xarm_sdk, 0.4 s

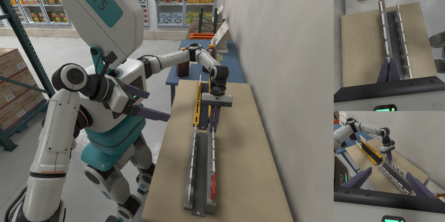R 310 -67 384, 40 68 -61, 85 -53 -3, 128. L 465 166 136, 11 -37 -92, -96 -29 0, 6. Base. Camera 575 -461 734, -38 68 -62, 89 46 -3
right.set_servo_cartesian([309.7, -66.9, 384.5, -177.7, -52.1, 56.4])
right.set_gripper_position(850)
left.set_servo_cartesian([464.6, 166.2, 136.2, 179.9, -22.8, -73.3])
left.set_gripper_position(39)
base.move(0.0, 0.0, 0.0)

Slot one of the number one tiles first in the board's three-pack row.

left.set_servo_cartesian([464.5, 166.5, 153.4, 179.9, -22.7, -73.3])
left.set_gripper_position(0)
